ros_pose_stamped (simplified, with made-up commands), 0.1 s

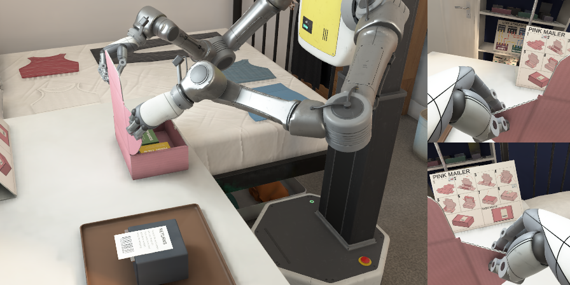R 739 -166 971, 26 61 -75, 91 -41 -1, 0, tips 17 43 134, 26 56 134, 6 58 135, -12 60 132. L 738 161 971, 27 -61 -75, -91 -41 1, 0, tips 17 -41 134, 24 -54 135, 6 -55 135, -11 -55 133. Base. Camera 948 1263 1578, -31 -80 -51, -94 35 1
right_pose: {position: {x: 0.7393, y: -0.1664, z: 0.9706}, orientation: {x: -0.785, y: -0.508, z: -0.295, w: 0.197}}
right_gripper: {position: 0.0000}
right_thumb: {thumb_x: 0.0174, thumb_y: 0.0434, thumb_z: 0.1337}
right_index: {index_x: 0.0258, index_y: 0.0559, index_z: 0.1342}
right_middle: {middle_x: 0.0065, middle_y: 0.0580, middle_z: 0.1346}
right_ring: {ring_x: -0.0117, ring_y: 0.0597, ring_z: 0.1315}
left_pose: {position: {x: 0.7382, y: 0.1612, z: 0.9714}, orientation: {x: 0.787, y: -0.505, z: 0.296, w: 0.196}}
left_gripper: {position: 0.0000}
left_thumb: {thumb_x: 0.0169, thumb_y: -0.0408, thumb_z: 0.1342}
left_index: {index_x: 0.0244, index_y: -0.0535, index_z: 0.1354}
left_middle: {middle_x: 0.0059, middle_y: -0.0547, middle_z: 0.1348}
left_ring: {ring_x: -0.0108, ring_y: -0.0547, ring_z: 0.1328}
base: {forward: 0.0000, left: 0.0000, turn_left: 0.000}

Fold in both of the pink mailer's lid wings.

right_pose: {position: {x: 0.7333, y: -0.1639, z: 0.9705}, orientation: {x: -0.827, y: -0.437, z: -0.310, w: 0.171}}
right_thumb: {thumb_x: 0.0213, thumb_y: 0.0737, thumb_z: 0.1189}
right_index: {index_x: 0.0217, index_y: 0.0413, index_z: 0.1269}
right_middle: {middle_x: 0.0058, middle_y: 0.0480, middle_z: 0.1296}
right_ring: {ring_x: -0.0116, ring_y: 0.0541, ring_z: 0.1294}
left_pose: {position: {x: 0.7331, y: 0.1587, z: 0.9713}, orientation: {x: 0.828, y: -0.434, z: 0.312, w: 0.170}}
left_thumb: {thumb_x: 0.0200, thumb_y: -0.0732, thumb_z: 0.1181}
left_index: {index_x: 0.0204, index_y: -0.0365, index_z: 0.1274}
left_middle: {middle_x: 0.0055, middle_y: -0.0455, middle_z: 0.1297}
left_ring: {ring_x: -0.0110, ring_y: -0.0463, ring_z: 0.1285}
base: {forward: 0.0000, left: -0.0001, turn_left: 0.000}
